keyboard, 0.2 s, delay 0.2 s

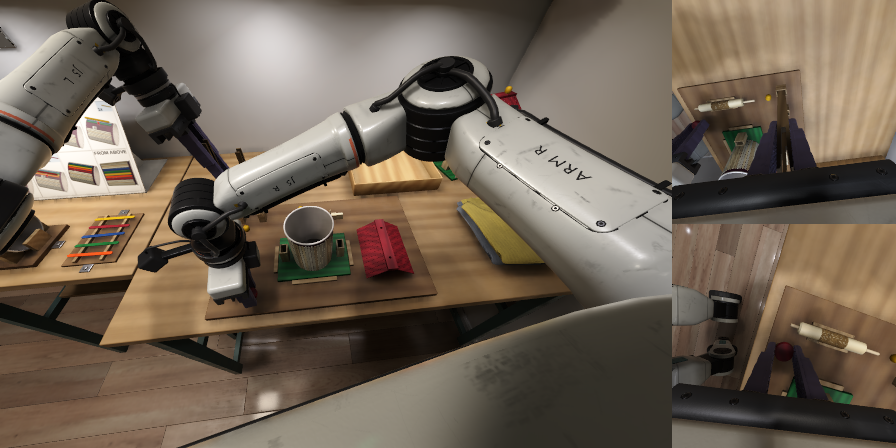R -183 460 190, -7 100 0, -28 -2 96, 29. L -267 323 428, 26 97 2, -11 0 99, 18. Base. Head -16 50. Camera 511, 0 77 64, 100 0 0

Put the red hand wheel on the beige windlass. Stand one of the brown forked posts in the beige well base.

R> d10 r29 w19 k1 j7 x29 L> d1 r3 s23 x18
